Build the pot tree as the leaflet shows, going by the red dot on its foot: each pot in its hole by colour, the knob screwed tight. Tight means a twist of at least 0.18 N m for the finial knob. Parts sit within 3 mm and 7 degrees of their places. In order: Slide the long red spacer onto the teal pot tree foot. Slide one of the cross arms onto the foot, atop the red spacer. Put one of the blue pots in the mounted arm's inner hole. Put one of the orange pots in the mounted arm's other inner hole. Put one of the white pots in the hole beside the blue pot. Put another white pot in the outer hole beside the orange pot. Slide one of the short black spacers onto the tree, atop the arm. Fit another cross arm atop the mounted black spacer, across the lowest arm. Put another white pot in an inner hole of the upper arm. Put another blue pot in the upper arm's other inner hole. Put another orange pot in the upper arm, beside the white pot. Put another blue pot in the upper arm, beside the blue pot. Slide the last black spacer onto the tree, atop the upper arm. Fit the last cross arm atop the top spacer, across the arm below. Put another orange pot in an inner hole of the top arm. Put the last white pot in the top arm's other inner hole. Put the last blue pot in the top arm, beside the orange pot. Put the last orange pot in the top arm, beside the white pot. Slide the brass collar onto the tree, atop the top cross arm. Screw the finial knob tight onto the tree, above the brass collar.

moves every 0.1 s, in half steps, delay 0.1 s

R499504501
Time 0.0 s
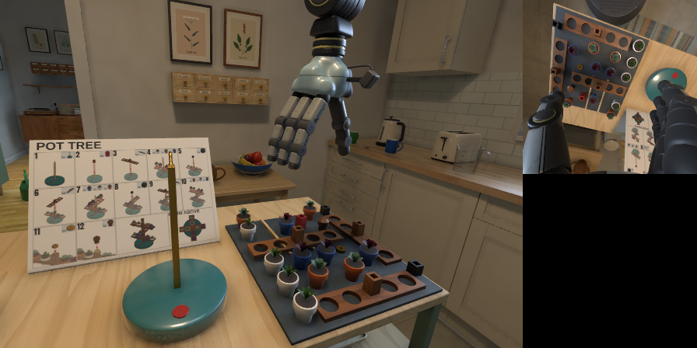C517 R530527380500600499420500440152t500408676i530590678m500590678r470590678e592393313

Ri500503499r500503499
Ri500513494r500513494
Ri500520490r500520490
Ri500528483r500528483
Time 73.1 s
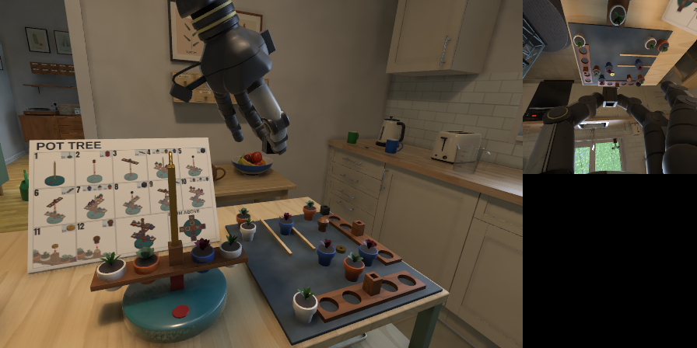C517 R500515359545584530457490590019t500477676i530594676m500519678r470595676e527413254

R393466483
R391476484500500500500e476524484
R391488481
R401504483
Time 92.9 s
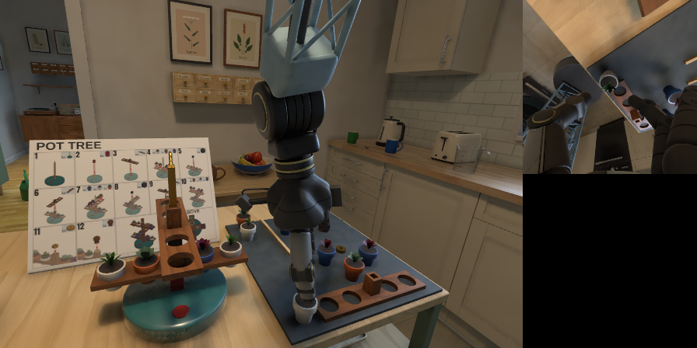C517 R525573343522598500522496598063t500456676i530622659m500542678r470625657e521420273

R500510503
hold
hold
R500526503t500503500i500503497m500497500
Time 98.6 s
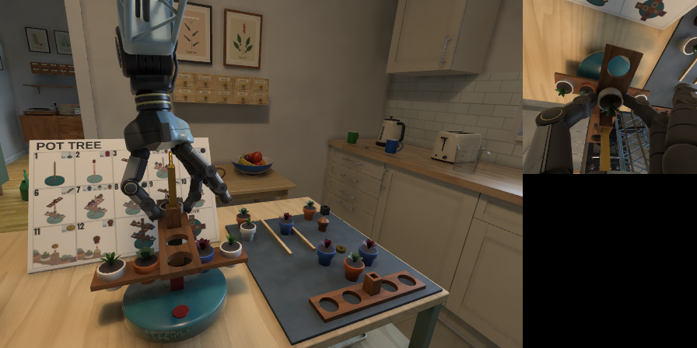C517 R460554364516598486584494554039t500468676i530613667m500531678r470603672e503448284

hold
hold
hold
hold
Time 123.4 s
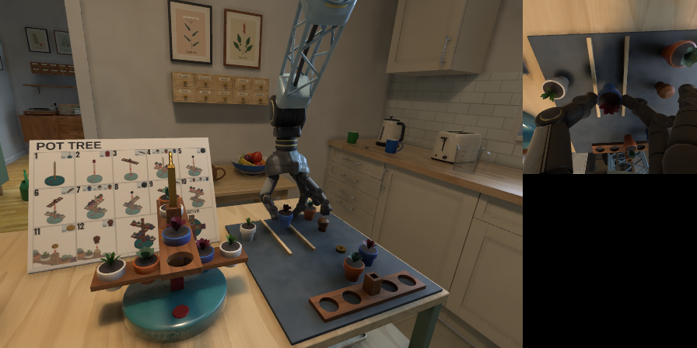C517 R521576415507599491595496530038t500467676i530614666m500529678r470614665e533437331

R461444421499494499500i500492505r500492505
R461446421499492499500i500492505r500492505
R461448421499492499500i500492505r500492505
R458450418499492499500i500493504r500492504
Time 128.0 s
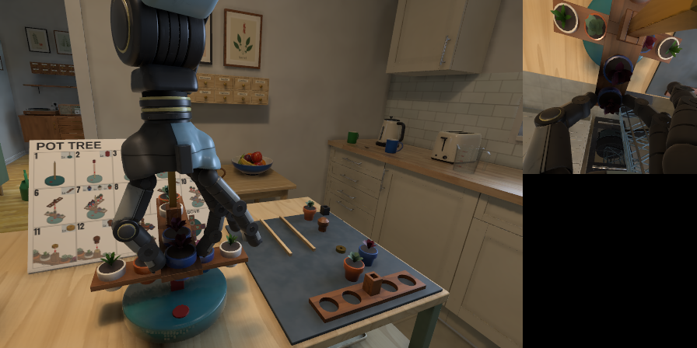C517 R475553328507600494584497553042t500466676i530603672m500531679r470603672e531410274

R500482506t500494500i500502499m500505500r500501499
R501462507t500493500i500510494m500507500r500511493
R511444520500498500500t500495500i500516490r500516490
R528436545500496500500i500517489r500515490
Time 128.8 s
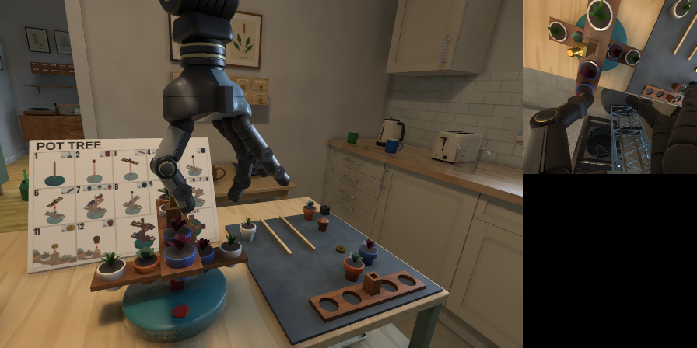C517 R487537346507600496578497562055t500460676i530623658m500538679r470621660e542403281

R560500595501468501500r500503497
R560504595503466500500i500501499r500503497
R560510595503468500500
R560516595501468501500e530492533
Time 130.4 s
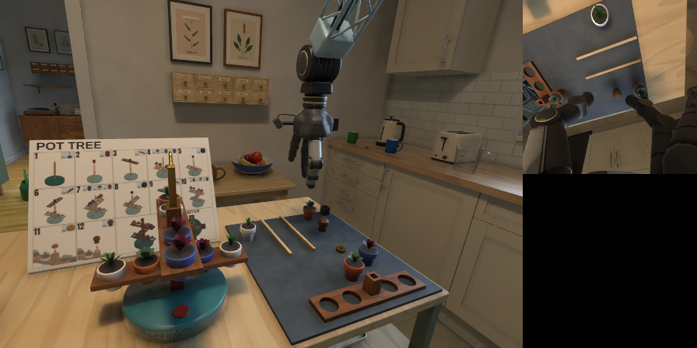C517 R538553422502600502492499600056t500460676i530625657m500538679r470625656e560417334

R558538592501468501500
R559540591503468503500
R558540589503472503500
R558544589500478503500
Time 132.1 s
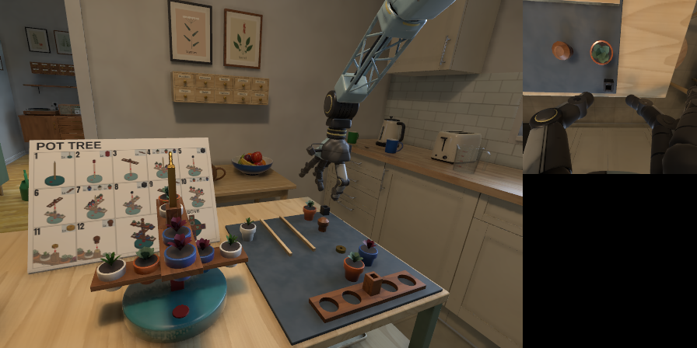C517 R561575456499600502463498593056t500460676i530625657m500538679r470625656e575442363

R499532501t500503500m500496499
R499562501499502499500t500505500m500494499
R499576501
R497564503t500505500m500495500
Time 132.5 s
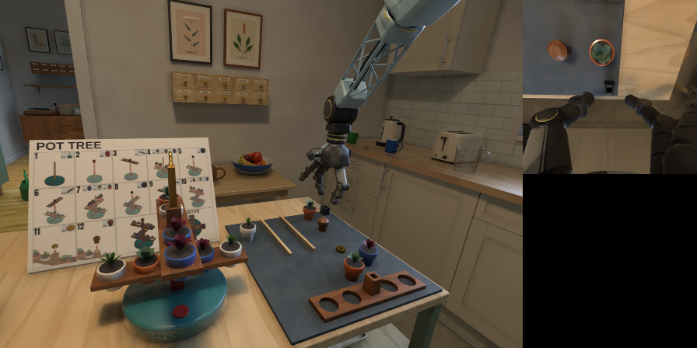C517 R561585455500600501464499593048t500463676i530625657m500534678r470625656e574447366

R499544501t500505500m500496500
R499530501t500505500m500496500
R499516504t500505500m500496500
R499508504t500505500m500496500
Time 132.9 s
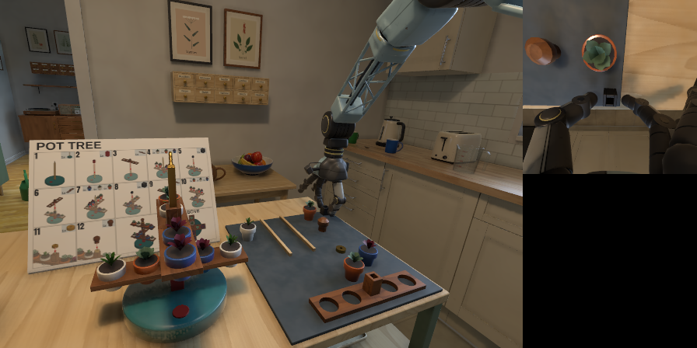C517 R561591455500600501464499593039t500468676i530625657m500530678r470625656e573451368

Rt500505500m500496500
Rt500505500m500496500
Rt500505500m500496500
Rt500505500m500496500
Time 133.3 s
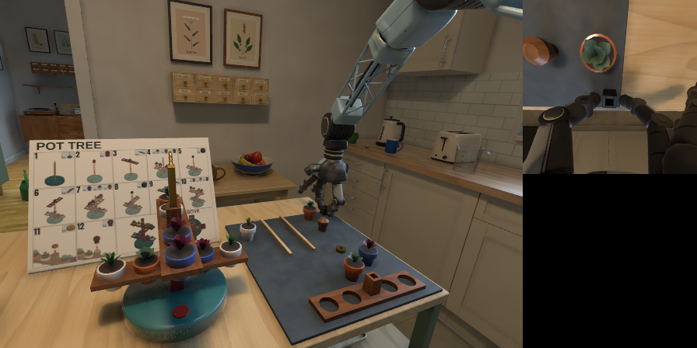C517 R561591455499600502464498593028t500474676i530625657m500525678r470625656e573451368

Rt500505500m500496500
Rt500505500m500496500
R499500501t500502500m500496500
R499496501t500502499i500499501m500496499r500498502
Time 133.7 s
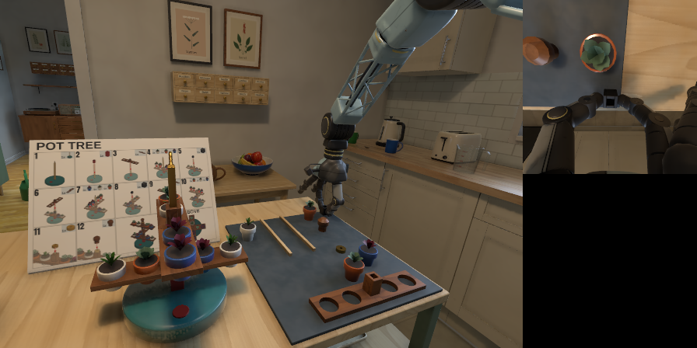C517 R561591455499600502464498593021t500477676i530625657m500522678r470625656e573451368

R499486501t500506497i500494505m500490496r500493506
R497474503t500509496i500493506m500486494r500493506
R492452497i500492506r500492506
R483436486t500509497i500492506m500486495r500492506e499428456
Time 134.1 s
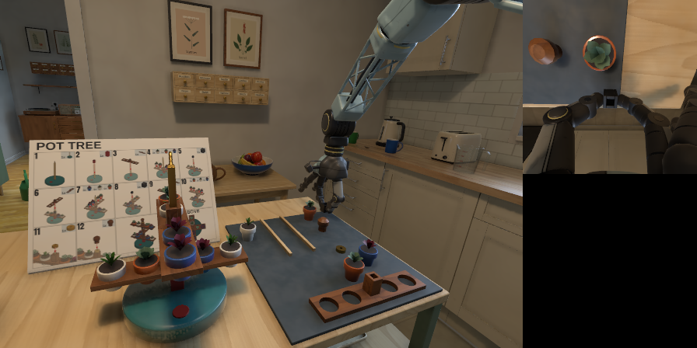C517 R561586455499600502464498593019t500478675i530619661m500520677r470619662e574447365

R468428467i500492506r500492506e490416442
R452428452i500492505r500492505
R442434442i500492505r500492505
R438440437i500492505r500492505
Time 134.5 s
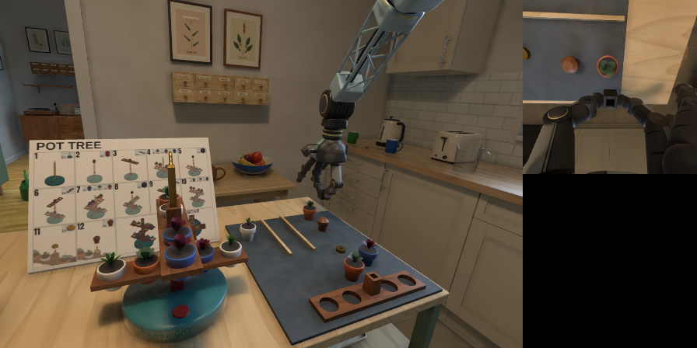C517 R553571447499600502464498593019t500478675i530609668m500520677r470609669e569434355

R437444436499498499500i500492505r500492505
R435444435i500492505r500492505
R435444435i500492504r500493503
R434444433
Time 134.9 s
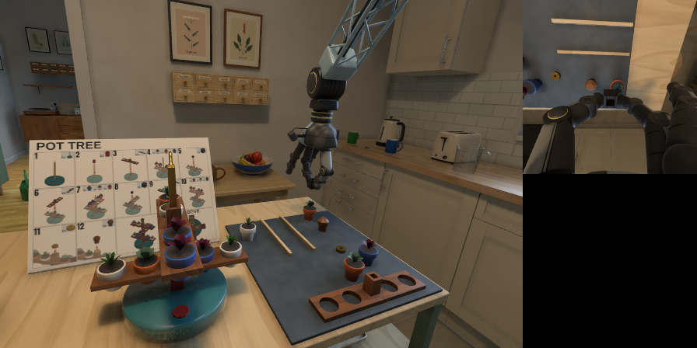C517 R540558433499600503464497593019t500478675i530600674m500520677r470600674e564422342

R435444435
R437444433i500497501r500498501
R437444436
R437444436
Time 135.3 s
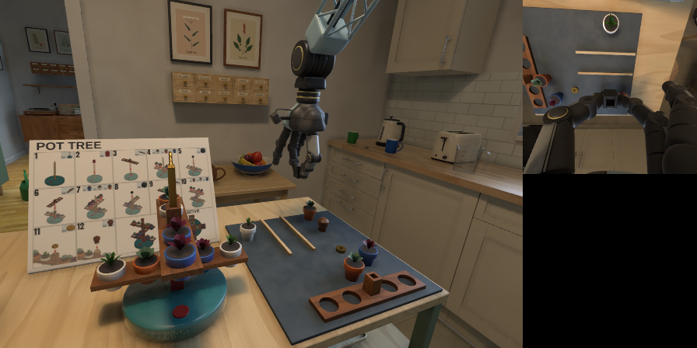C517 R525544417500600503464497593019t500478675i530595676m500520677r470596676e561413329

R437444436
R437444436
R437444436499498501500
R435444435
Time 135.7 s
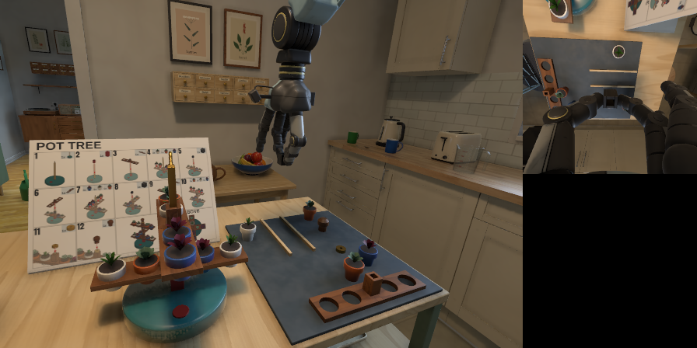C517 R514533405499600502463498593019t500478675i530594676m500520677r470595676e560406318

R434446433
R434448433
R432452432
R432454432
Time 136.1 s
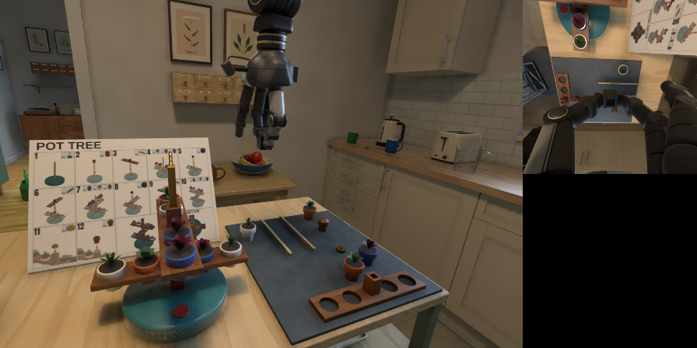C517 R500521391499600502463497593019t500478675i530594676m500520677r470595676e560401307

R431456430
R430460429
R428468428499498499500
R427474426
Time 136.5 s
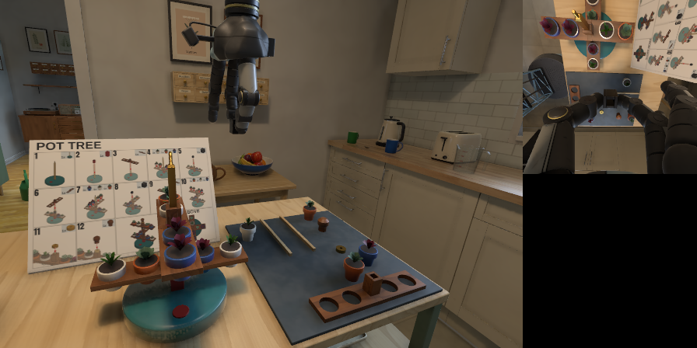C517 R486511375499600502463497593019t500478675i530594676m500520677r470595676e558399299

R425484425e499484448
R425492425e496488450
R435506432e496490459
R448518447e499492467
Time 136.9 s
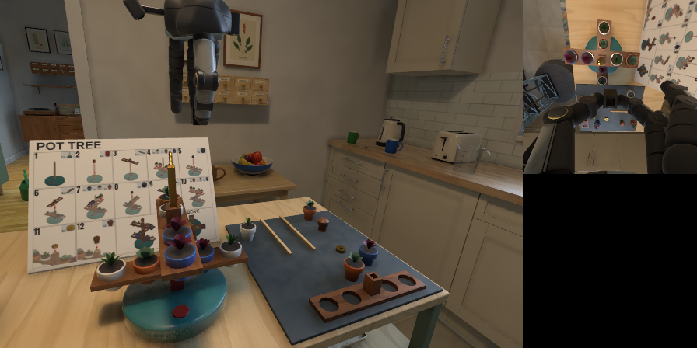C517 R471508359500600502462498593019t500478675i530594676m500520677r470595676e553399293

R468530470499500501500
R483534489
R493528499
R496518501
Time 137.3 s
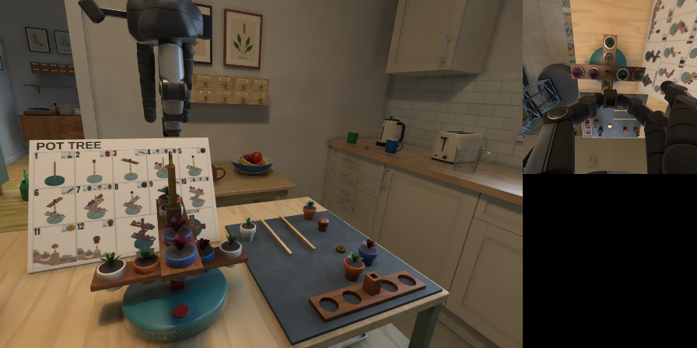C517 R465513353500600502462498593019t500478675i530594676m500520677r470595676e550401292

R499510501
hold
hold
hold
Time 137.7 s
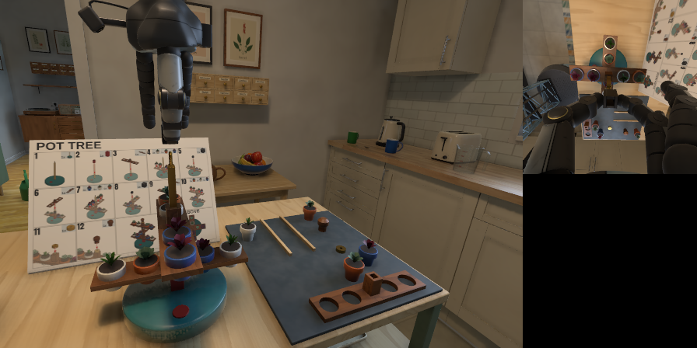C517 R465515353499600502462498593019t500478675i530594676m500520677r470595676e549401292

R499514501499500501500
R500526500
R499538501499500501500
R499544501
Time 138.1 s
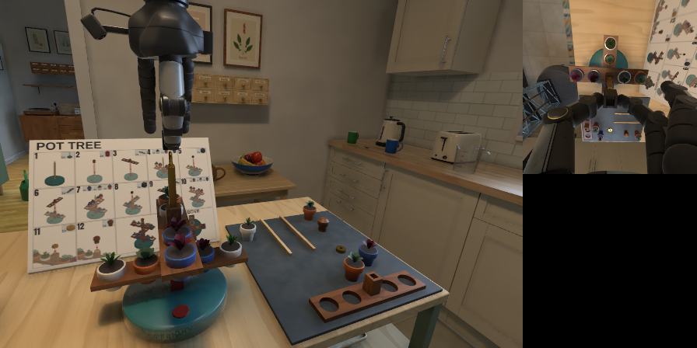C517 R465519353498600501462498593019t500478675i530594676m500520677r470595676e549402293

R499548501
R499550504
R499556504
R497562503
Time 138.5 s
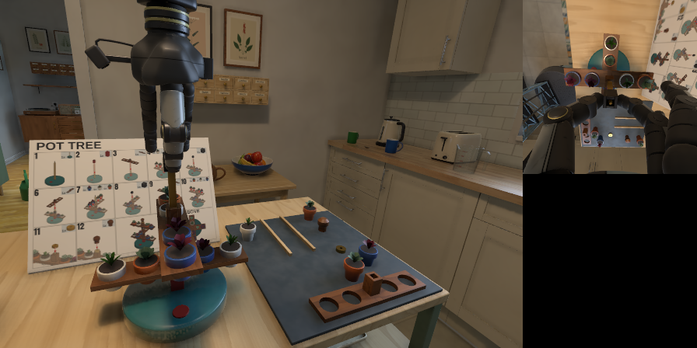C517 R465531353498600501462499593019t500478675i530594676m500520677r470595676e545404295

R499558501
R499548501
R500540503
R499538504
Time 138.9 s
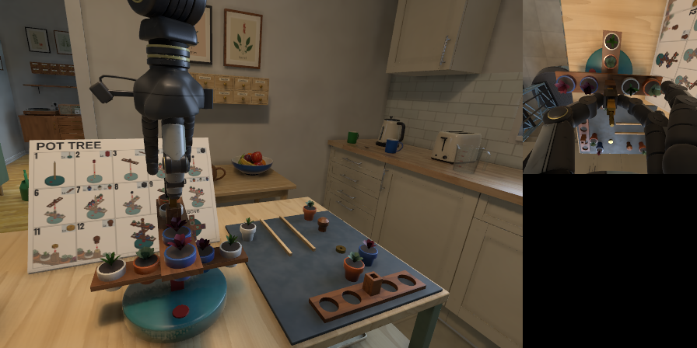C517 R465539352498600501462499593019t500478675i530594676m500520677r470595676e542408297

R497528503
R499516501
R499508501
hold
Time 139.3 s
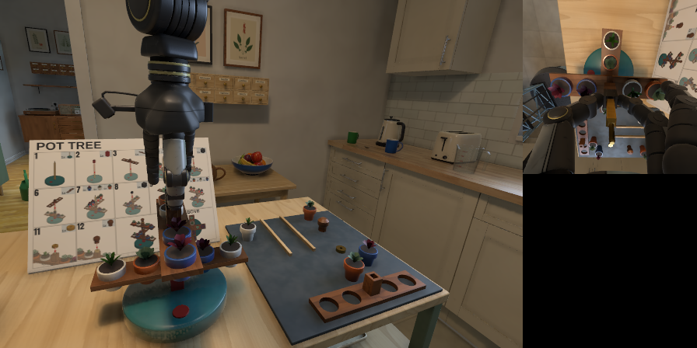C517 R465542353498600501462498593019t500478675i530594676m500520677r470595676e541409298

hold
R499506501499500501500t500504499m500493498
Rt500500501m500499500
R500506503500500503500t500499500m500501500
R499506501499500504500
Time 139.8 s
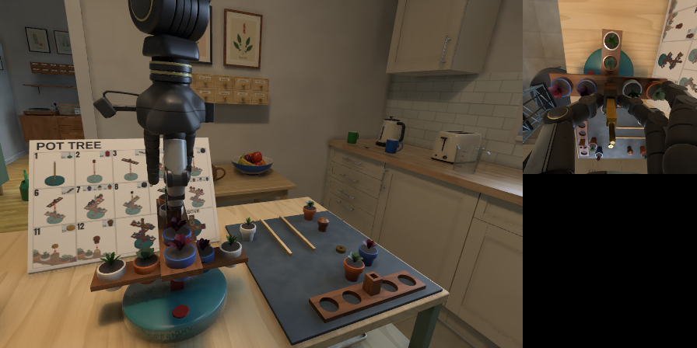C517 R465543353497600501462498593021t500477676i530594676m500522678r470595676e541409298

R499500501t500499499m500501499
R499490504m500501500
R501470504500498500500t500494500i500502499m500505500r500502499
R513450504500496500500t500490500i500515492m500509500r500515492
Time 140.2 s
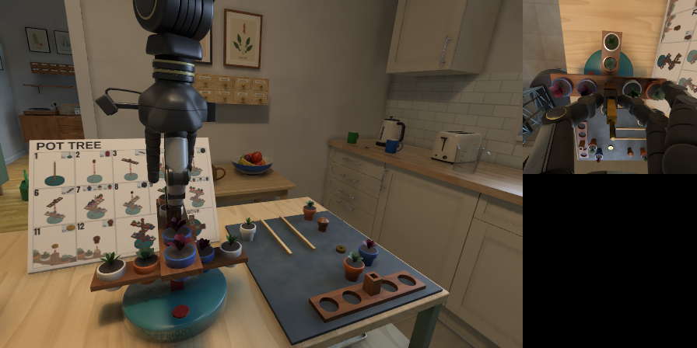C517 R466540353495600500462498592025t500475675i530594676m500524677r470595676e543407298

R542442506500486500500t500490500i500520489m500509500r500517491
R573446509501474499500t500493500i500517490r500516490
R588464509500466497500i500514490m500503501r500515489
R588480509500462497500i500512491r500513490
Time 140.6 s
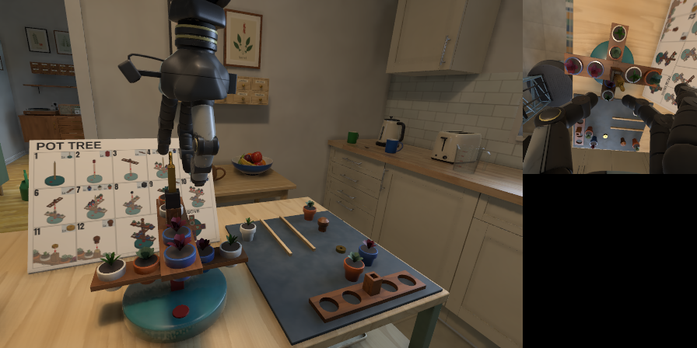C517 R479528354495600501447497585043t500466675i530615665m500532678r470614665e556398296

R585498509500460497500r500510492
R585508509500460497500i500506495
R586516510500462497500i500502498r500502498
R583520510499462499500
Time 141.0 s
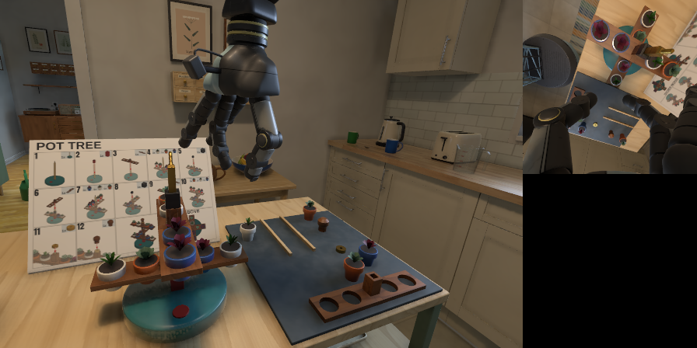C517 R499529355496600500423497564044t500466675i530624657m500533678r470624657e567393296

R581526510499462499500
R581530510500462497500
R579534509501462499500
R579536509501462499500
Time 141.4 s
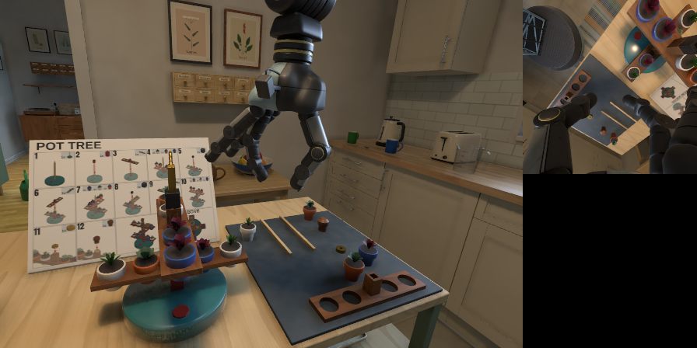C517 R514534356496600499409497542044t500466675i530624657m500533678r470624657e575391297

R579538509501460499500
R578540510500460497500
R576542509500462497500
R576544509501462499500
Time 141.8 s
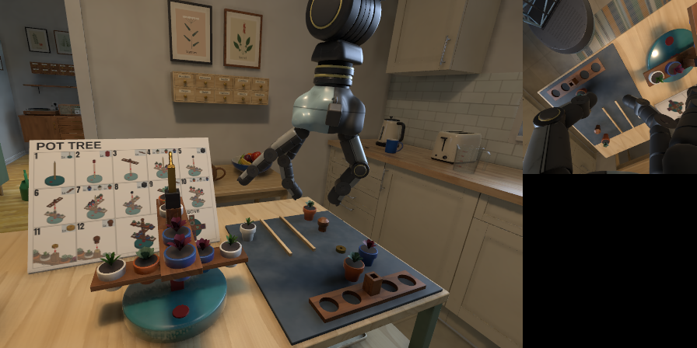C517 R531542357497600499401498515044t500466675i530624657m500533678r470624657e581390300

R573546509500462500500
R573546509500462500500
R572550510501462499500
R571554509501462499500
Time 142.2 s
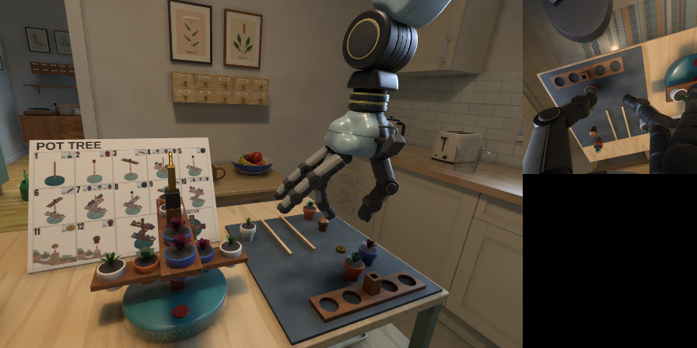C517 R549553359498600498402497482044t500466675i530624657m500533678r470624657e586391305

R572562507501462499500
R569572507500466500500
R552576504500478500500
R531574506500488500500
